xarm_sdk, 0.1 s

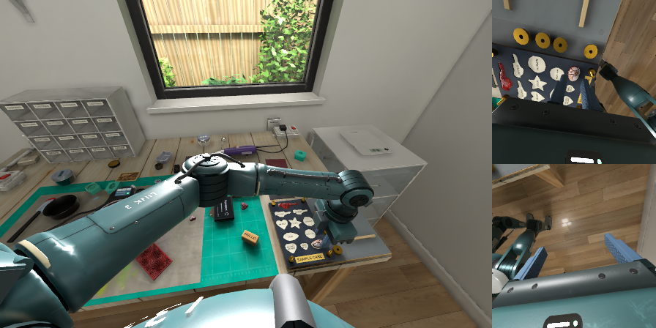R 267 -460 213, -2 0 -100, 31 -95 -1, 110. L 401 -148 64, 0 2 -100, -95 -30 0, 27. Base. Head 11 40. Camera 113 17 549, 75 15 -64, 19 -98 0
right.set_servo_cartesian([267.2, -460.1, 213.2, -179.7, 1.1, 18.0])
right.set_gripper_position(850)
left.set_servo_cartesian([401.4, -148.3, 64.1, -179.7, 1.2, -72.6])
left.set_gripper_position(209)
base.move(0.0, 0.0, 0.0)
head.move(11.2, 40.0)

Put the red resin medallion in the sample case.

right.set_servo_cartesian([267.4, -459.8, 213.5, -179.7, 1.1, 18.0])
left.set_servo_cartesian([402.4, -148.1, 90.1, -179.8, 1.3, -72.6])
